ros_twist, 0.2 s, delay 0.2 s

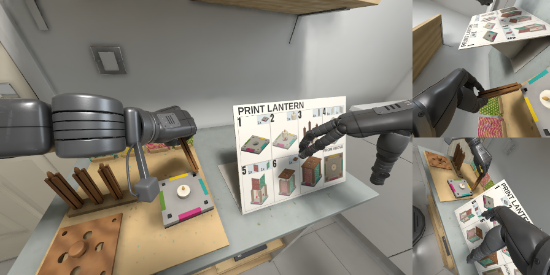R 356 -319 207, 0 0 -100, 71 71 0, 96, tips 15 -12 123, 21 106 124, 4 106 125, -13 107 122, -28 104 102. L 526 -16 169, 61 -4 -79, -31 91 -28, 4, tips 15 -33 124, 16 -60 125, 6 -45 63, -10 -42 56, -22 -41 51. Base. Head -10 21. Camera 213 -18 398, 80 -17 -58, -18 -98 4

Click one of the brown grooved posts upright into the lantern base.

right_twist: {linear: {x: 0.000, y: 0.000, z: 0.000}, angular: {x: 0.00, y: 0.00, z: 0.00}}
right_gripper: {position: 0.096}
right_thumb: {thumb_x: 0.000, thumb_y: 0.000, thumb_z: 0.000}
right_index: {index_x: 0.000, index_y: 0.000, index_z: 0.000}
right_middle: {middle_x: 0.000, middle_y: 0.000, middle_z: 0.000}
right_ring: {ring_x: 0.000, ring_y: 0.000, ring_z: 0.000}
right_little: {little_x: 0.000, little_y: 0.000, little_z: 0.000}
left_twist: {linear: {x: -0.002, y: 0.001, z: -0.034}, angular: {x: 0.01, y: -0.03, z: -0.01}}
left_gripper: {position: 0.000}
left_thumb: {thumb_x: 0.000, thumb_y: 0.000, thumb_z: 0.000}
left_index: {index_x: 0.000, index_y: 0.000, index_z: 0.000}
left_middle: {middle_x: 0.000, middle_y: 0.000, middle_z: 0.000}
left_ring: {ring_x: 0.000, ring_y: 0.000, ring_z: 0.000}
left_little: {little_x: 0.000, little_y: 0.000, little_z: 0.000}
cmd_vel: {linear: {x: 0.000, y: 0.000}, angular: {z: 0.00}}
head: {pan: 0.00, tilt: 0.00}
